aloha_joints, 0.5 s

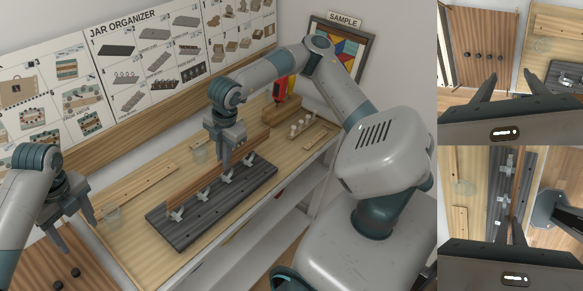R joints 107 29 -91 117 -74 90 -2, 494 -82 171, 1 -1 -100, -100 -1 -1, 11. L joints 102 57 -85 106 100 -102 65, 564 356 185, 0 0 -100, 26 -97 0, 77. Torso joints 617. Base. Camera 12 413 887, 52 -51 -68, -70 -71 0
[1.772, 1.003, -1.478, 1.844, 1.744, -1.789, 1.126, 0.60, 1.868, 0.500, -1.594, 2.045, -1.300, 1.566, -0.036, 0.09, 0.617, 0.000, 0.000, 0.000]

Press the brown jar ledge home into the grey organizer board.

[1.771, 1.004, -1.478, 1.845, 1.743, -1.787, 1.126, 0.60, 1.765, 0.461, -1.673, 2.122, -1.437, 1.470, 0.068, 0.00, 0.617, 0.000, 0.000, 0.000]
